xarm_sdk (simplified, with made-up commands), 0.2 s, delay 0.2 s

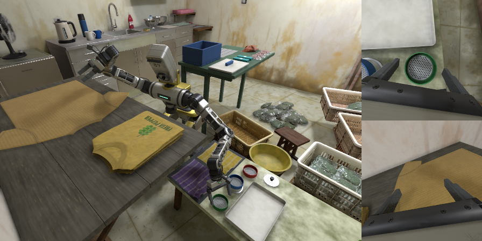R 514 -226 641, 81 -35 -46, -39 -92 1, 110. L 396 599 62, 20 39 -90, 88 -47 -1, 110. Base. Camera 1018 773 1003, -68 -47 -56, -56 83 -2
right.set_servo_cartesian([514.5, -226.2, 640.5, 178.6, -62.4, -21.9])
right.set_gripper_position(850)
left.set_servo_cartesian([396.0, 598.7, 62.4, -179.7, -25.8, 61.8])
left.set_gripper_position(850)
base.move(0.0, 0.0, 0.0)

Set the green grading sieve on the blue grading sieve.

left.set_servo_cartesian([396.4, 598.8, 59.4, -179.9, -25.9, 61.7])
